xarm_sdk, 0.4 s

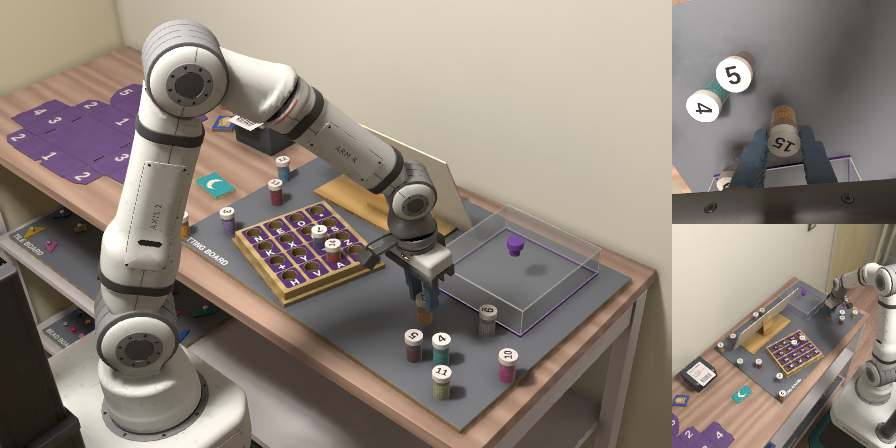R 442 -227 85, 14 -2 -99, 16 99 0, 28. Base. Camera -397 -885 996, 57 58 -58, 68 -73 -5
arm.set_servo_cartesian([442.0, -227.0, 85.1, -179.9, 8.3, 170.8])
arm.set_gripper_position(214)
base.move(0.0, 0.0, 0.0)

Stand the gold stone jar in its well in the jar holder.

arm.set_servo_cartesian([470.1, -139.9, 107.4, -180.1, 7.9, 170.7])
arm.set_gripper_position(180)
base.move(0.2, 0.0, 0.0)
